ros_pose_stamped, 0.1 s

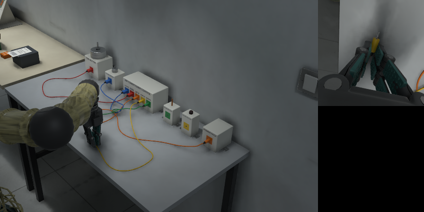R 519 -347 25, 0 -6 -100, 100 3 -1, 11. Base. Camera -80 -1534 1005, 53 67 -53, 79 -61 2
pose: {position: {x: 0.5185, y: -0.3469, z: 0.0245}, orientation: {x: 0.696, y: 0.718, z: -0.021, w: 0.018}}
gripper: {position: 0.0108}
base: {forward: 0.0000, left: 0.0000, turn_left: 0.000}

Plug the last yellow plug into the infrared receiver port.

pose: {position: {x: 0.5238, y: -0.3505, z: 0.0449}, orientation: {x: 0.707, y: 0.707, z: -0.021, w: 0.018}}
gripper: {position: 0.0000}
